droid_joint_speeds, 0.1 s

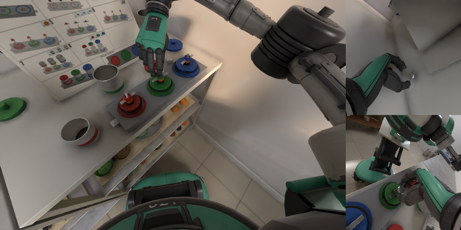R joints 103 14 -78 62 124 -111 -101, 500 -20 96, -6 2 -100, -93 36 6, 23, tips 15 27 124, 24 64 125, 6 65 125, -10 40 66, -22 39 59. L joints 99 54 -78 42 110 -65 -68, 684 481 49, 16 14 -98, -70 72 -1, 38, tips 15 -20 124, 23 -73 125, 6 -73 125, -10 -40 66, -22 -39 60. Torso joints 152. Base. Camera 182 -11 352, 49 -10 -87, -14 -99 4

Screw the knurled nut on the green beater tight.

[-0.06, 0.42, 0.03, 0.49, 0.11, 0.62, 0.80, 0.77, 0.000, 0.000, 0.000, 0.000, 0.000, 0.000, 0.000, 0.000, 0.000, 0.000, 0.000, 0.000, 0.000, 0.000, 0.000, 0.01, 0.01, 0.00, 0.04, -0.01, 0.00, 0.03, 0.60, 0.000, 0.000, 0.000, 0.000, 0.000, 0.000, 0.000, 0.000, 0.000, 0.000, 0.000, 0.000, 0.000, 0.000, 0.000, -0.001, 0.000, 0.000, 0.00]
